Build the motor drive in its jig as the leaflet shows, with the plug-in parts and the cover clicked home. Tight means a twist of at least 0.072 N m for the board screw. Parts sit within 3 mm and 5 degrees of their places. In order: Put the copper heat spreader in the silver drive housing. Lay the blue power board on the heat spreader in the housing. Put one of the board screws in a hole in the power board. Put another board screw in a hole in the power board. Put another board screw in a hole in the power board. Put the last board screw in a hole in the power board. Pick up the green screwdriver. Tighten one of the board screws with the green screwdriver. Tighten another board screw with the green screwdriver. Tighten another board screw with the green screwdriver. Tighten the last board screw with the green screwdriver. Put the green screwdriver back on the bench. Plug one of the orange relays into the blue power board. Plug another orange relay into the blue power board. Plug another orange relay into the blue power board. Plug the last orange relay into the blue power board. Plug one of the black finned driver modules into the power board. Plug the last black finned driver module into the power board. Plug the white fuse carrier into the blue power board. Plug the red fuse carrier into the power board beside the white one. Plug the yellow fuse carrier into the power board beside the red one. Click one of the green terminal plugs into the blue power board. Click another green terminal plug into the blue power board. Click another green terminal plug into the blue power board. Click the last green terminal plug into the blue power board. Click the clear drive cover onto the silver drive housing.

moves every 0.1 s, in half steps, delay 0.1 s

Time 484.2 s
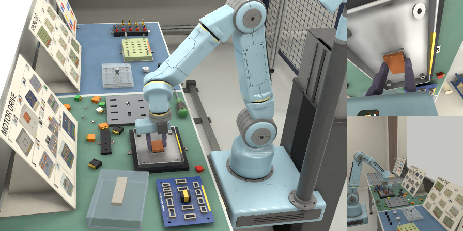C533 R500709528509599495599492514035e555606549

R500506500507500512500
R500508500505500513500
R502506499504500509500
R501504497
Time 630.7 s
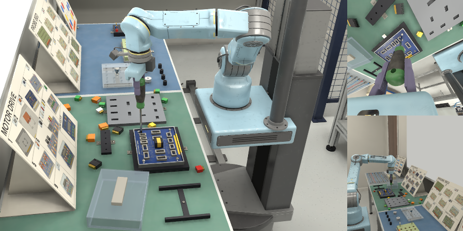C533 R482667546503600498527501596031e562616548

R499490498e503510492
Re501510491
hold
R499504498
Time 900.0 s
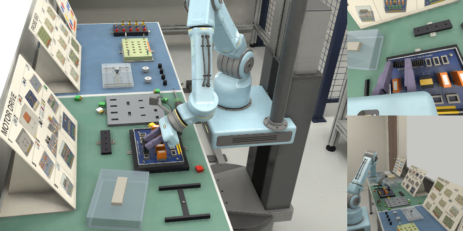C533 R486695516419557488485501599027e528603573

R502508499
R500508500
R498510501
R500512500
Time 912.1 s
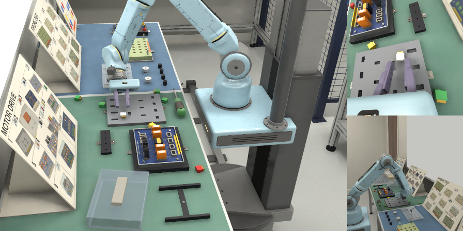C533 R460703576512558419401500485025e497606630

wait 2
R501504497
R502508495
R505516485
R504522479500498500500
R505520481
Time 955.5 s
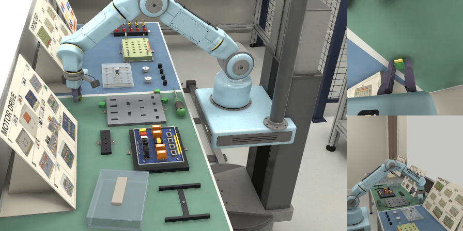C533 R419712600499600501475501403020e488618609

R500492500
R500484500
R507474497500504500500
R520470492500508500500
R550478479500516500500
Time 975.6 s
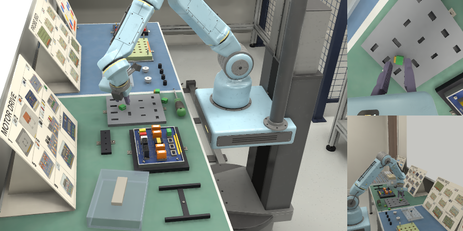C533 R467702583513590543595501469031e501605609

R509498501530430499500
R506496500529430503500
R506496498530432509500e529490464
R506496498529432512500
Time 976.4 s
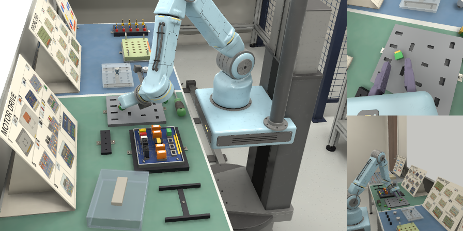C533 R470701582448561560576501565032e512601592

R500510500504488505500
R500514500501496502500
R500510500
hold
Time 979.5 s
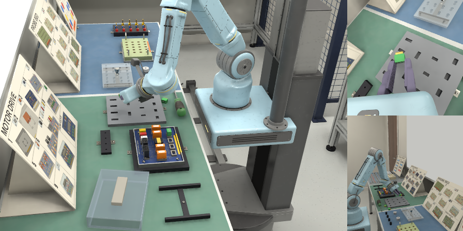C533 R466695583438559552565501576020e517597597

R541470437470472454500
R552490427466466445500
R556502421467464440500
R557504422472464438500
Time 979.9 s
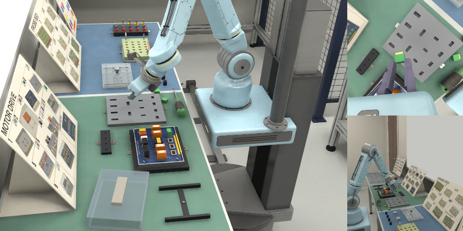C533 R476688569456587523545499589020e527588608

R559506422477462434500e443522534
R559506424481464432500e412542528
R562502425485464428500
R564500426491462426500
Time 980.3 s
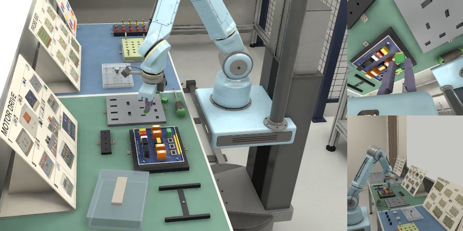C533 R489688552500600501518499598020e517592615

R563500428496462428500
R555506438500468437500
R544514454503474449500
R530528473503484466500
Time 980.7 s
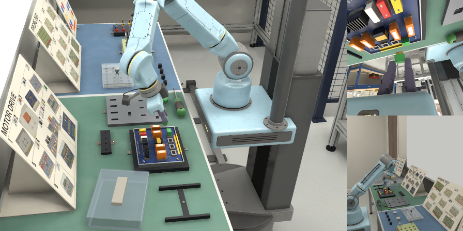C533 R500688539542591503494499600020e495610610

R514542486502492484500
R505536496502498495500
R502524499
R500512500
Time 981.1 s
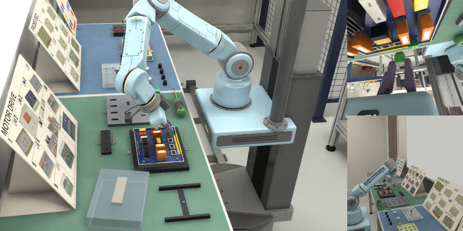C533 R504696535556582509486499599020e488620604

hold
hold
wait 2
R500508500
R500516500498498501500
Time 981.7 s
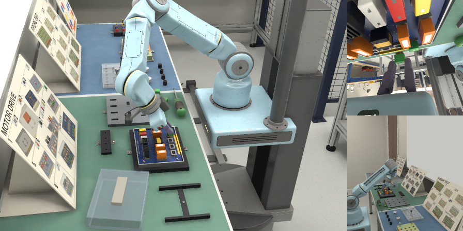C533 R504697535556582509486499599020e487621603

R500518500
R500514500
R500514500
R500514500
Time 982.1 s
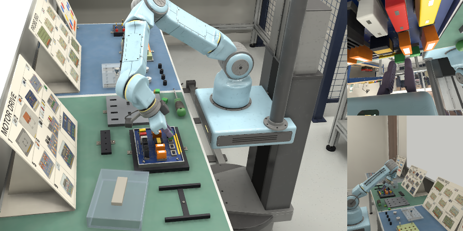C533 R504700535556583509485500599020e486623603

R500514500
R500520500
R500520500
R500516500
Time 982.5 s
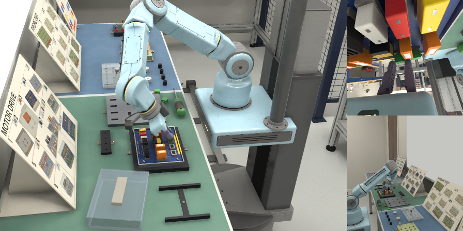C533 R504702535556582508485500599020e485624602

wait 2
R500508500
R500504500
R500500500
R500498500
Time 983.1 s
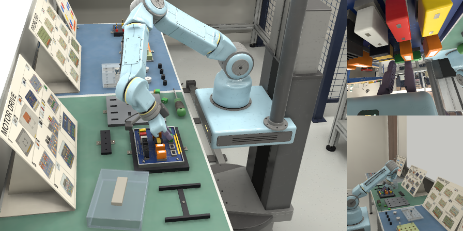C533 R504703535556583509485500599020e485624602

hold
hold
R500498500500500500510
R500498500500500500505
hold
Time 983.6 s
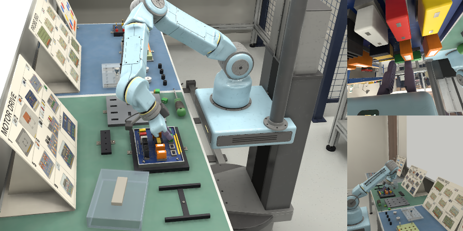C533 R504702535555583509485500599021e485624602

hold
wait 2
R500492500
R500484500
R499474507500502500500
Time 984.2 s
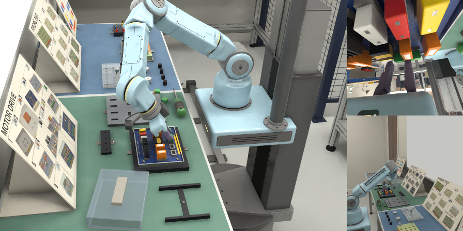C533 R504702535555583509485500599025e486623603

R499470518501506502500
R498480548500512506500
R497494577498518510505
R495502604499524513500
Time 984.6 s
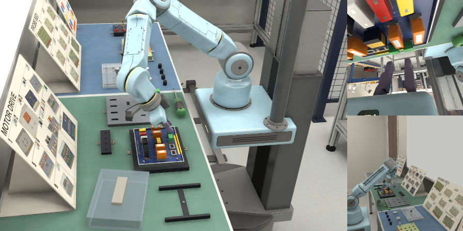C533 R504697540554584506489499599025e489617608

R494506617500528515500
R496506625501528517500
R496506625502528516500
R496506625502530516500
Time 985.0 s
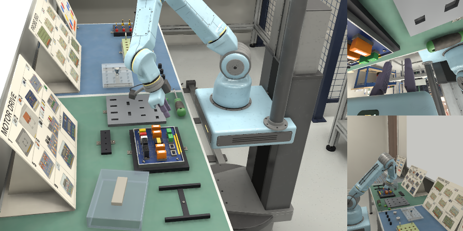C533 R503697564544590496509500600030e499604630

R493508624504528516500
R493506620504528516500
R496506610505526513497
R498506583505518511500
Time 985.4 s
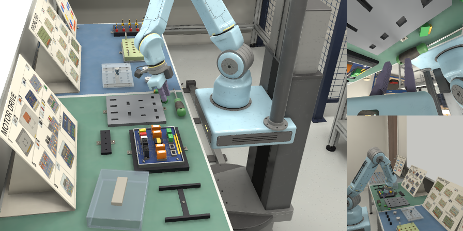C533 R503699588533594490528500596030e517593646

R496508554503512507500
R496512528
R499516509
R500510500
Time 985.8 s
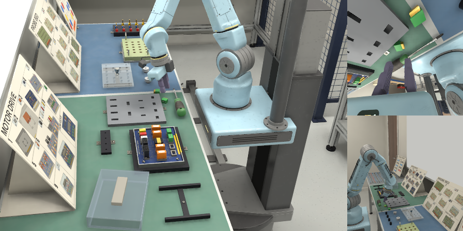C533 R502701605525596488541500591027e525590651

hold
hold
hold
hold
R500512500500502500500
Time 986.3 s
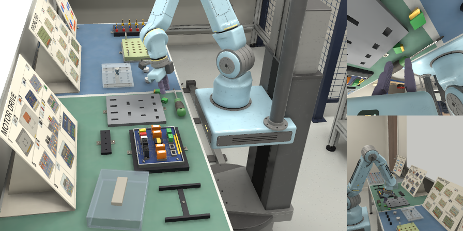C533 R502702605525596489540500591027e524591651

R502524499503504501500
R504532498
R506532498500502500500
R506528498
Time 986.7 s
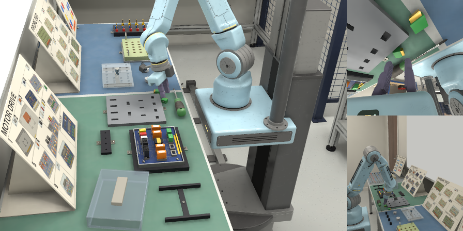C533 R502706605525596490542499591027e520593650

R506522498
R504512498
R499504498
hold
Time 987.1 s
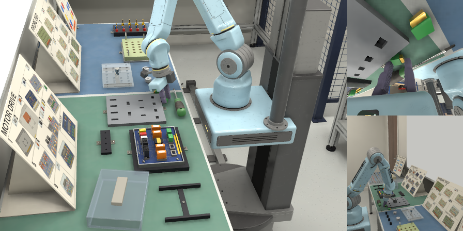C533 R503711604525596489543499590027e516595649

R500500500
R500500500500500500473
R500500500
hold
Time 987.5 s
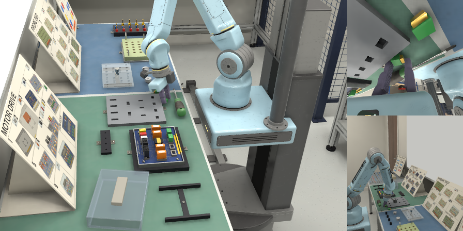C533 R503711604525596489543499590025e515595649

hold
hold
hold
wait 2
R500492500
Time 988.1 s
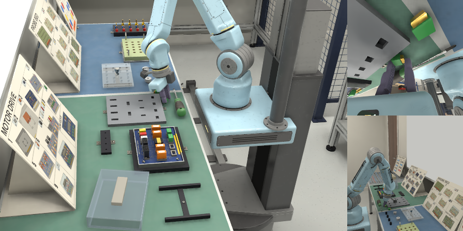C533 R503711604525596489543499590022e515595649

R500484500
R500474494500506500500
R495470483500514500500
R487478462500532500500
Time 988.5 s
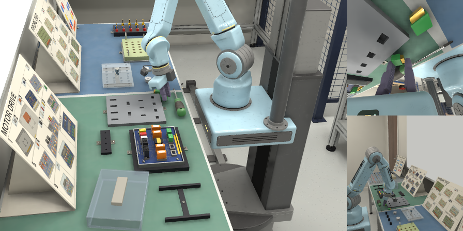C533 R503708604524596489544500590022e519593649

R477490440500552500500
R470496422500568500500
R466496412500576500500
R466496412500578500500
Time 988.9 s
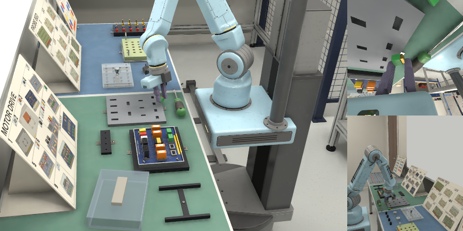C533 R499705592519596481573499568022e519592642

R468496418501574502500
R477498440499554503500
R485502459499536503500
R491508482500518500500
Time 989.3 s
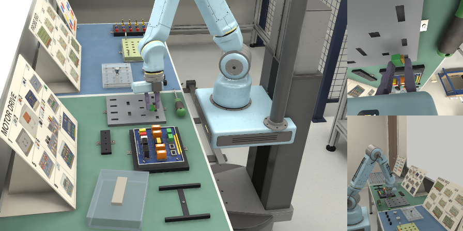C533 R492704576507596475596500526022e518591628

R498514494500506500500
R500516500
R500512500
R500510500
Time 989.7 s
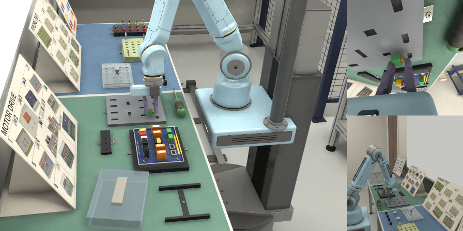C533 R491706572504596473599500514022e516592625

R500510500
hold
hold
hold
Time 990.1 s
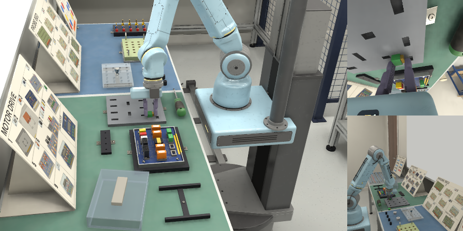C533 R491708572504596473599500515022e515592624

R500502500500500500510
R500502500500500500506
hold
hold
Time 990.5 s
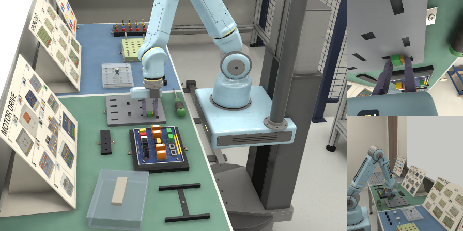C533 R491709572504596473599500515031e515593624

hold
hold
R500492500
R500482500
R501472502500496500500
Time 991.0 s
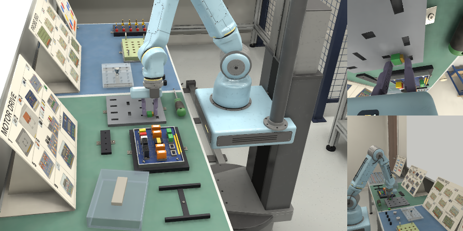C533 R491708572504596473599500515028e515592624

R500468500497488499500
R496476500493468499500
R489488500490448496504
R484496502486434493500
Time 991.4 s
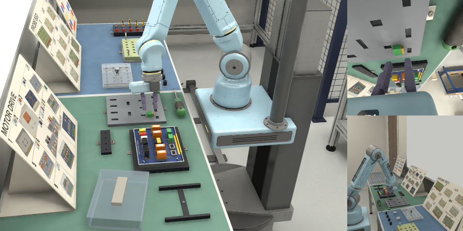C533 R490702572509595472595500531028e517591629

R482498503485424491500
R483498505486420488500
R483498505488420488500e432560524
R482498508492420486500
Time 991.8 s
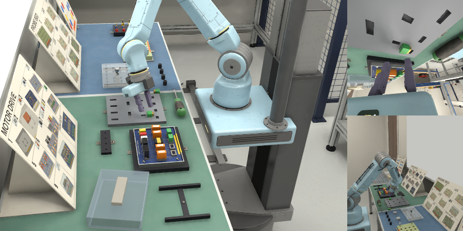C533 R487702573529592473568499573032e503602641

R482496508493420483500
R482498509495424483500
R484498509498430484494
R488500507500446489500
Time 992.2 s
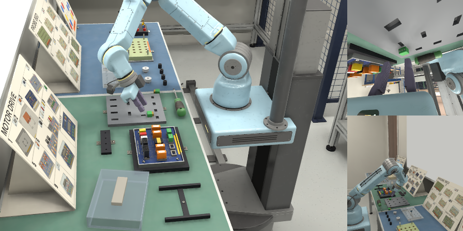C533 R483701575551586492516500599032e490615640

R492504506501464493500
R497508503502482495500
R498514501
R500510500500498500500
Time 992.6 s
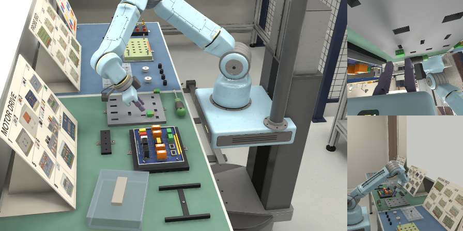C533 R481702576556582509486499599026e485620635

hold
hold
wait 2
R503504501
R504510500
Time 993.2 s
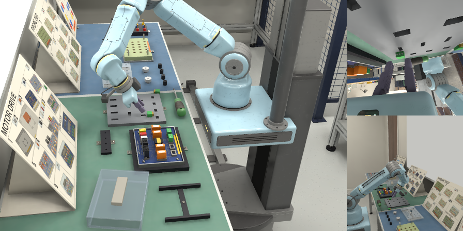C533 R481703576556582509485499599026e484621634

R509520501
R515526500
R513524501
R511518500
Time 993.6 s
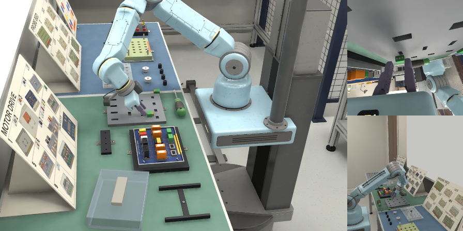C533 R483707576556582509485499599026e483622634

R506510500
hold
R499500498
R499500498500500500474
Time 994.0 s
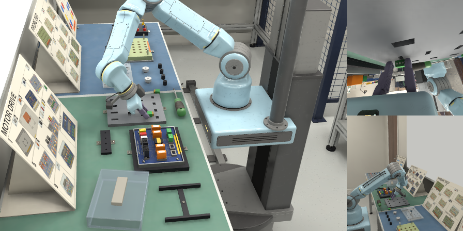C533 R484709576556582509485499599026e482623634

hold
hold
hold
hold
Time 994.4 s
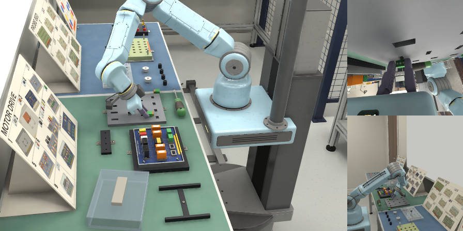C533 R484709576556582509485499599020e482623634

hold
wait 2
R500494500
R500484500
R502464499
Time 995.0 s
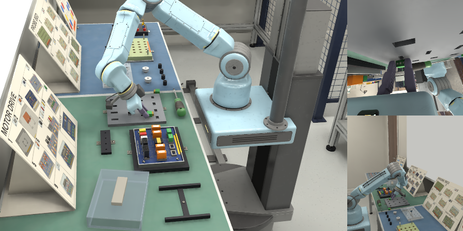C533 R484709576556582509485499599020e483623634

R503446497499500503500
R507442486499500513500
R512448471497500525500
R522466450493500546500
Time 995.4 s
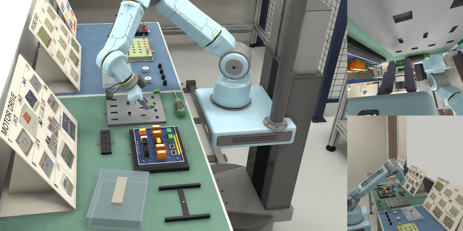C533 R485699575552585509485499599020e488616634

R530484431490500565500
R535496423488500570500
R530502427487500568500
R528500432487500564500
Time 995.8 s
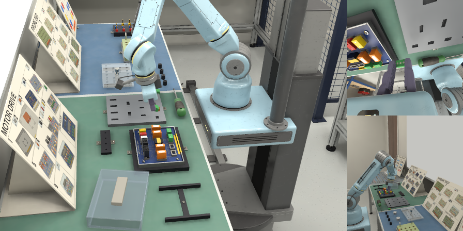C533 R491694561513599504486498599020e504600625

R527496439490500554500
R525498444491500551500e562476435
R524498447492498549500e548488437
R522496448492498549500e543496432
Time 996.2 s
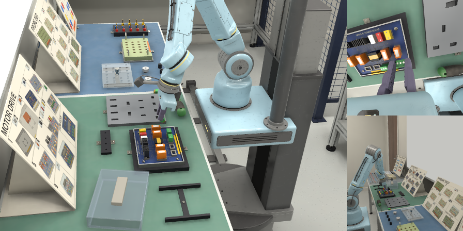C533 R496694548470595496486499599020e521591609

R524494447492500549500
R524494447491500551500
R525496444491500551500
R526500444491500551500
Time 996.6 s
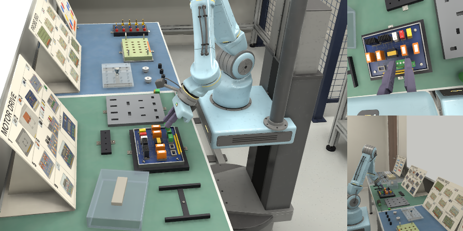C533 R501692536438578491486500599020e529591594

R519512457495500539500
R512528478497498523500
R503530492
R501522497
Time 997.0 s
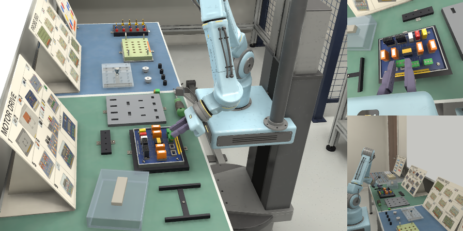C533 R505694527420558488486501599020e532598577

R500512500
hold
hold
hold
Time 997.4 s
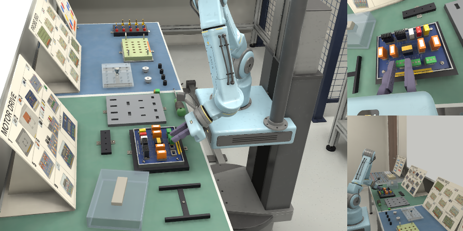C533 R505698527419557487485501599020e532601574

hold
R500502500500502500500
R500506500
R500508500
R500508500
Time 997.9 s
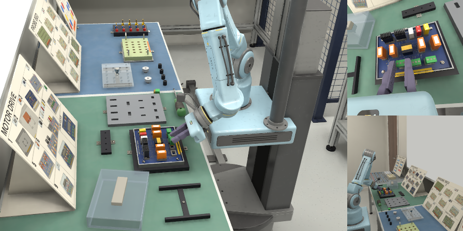C533 R505699527418557488486501599020e531601573

R500510500
R500512500
R500514500
R500516500
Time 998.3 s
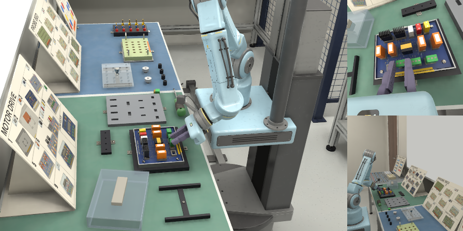C533 R505700527418556488486501599020e531602572

R500516500
R500514500
R500510500
hold
hold
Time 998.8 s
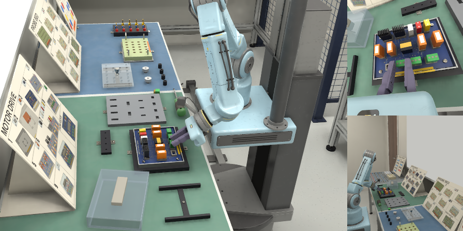C533 R506702527418556488486501599020e531603571

R500506500
R500504500
R500500500
R500498500
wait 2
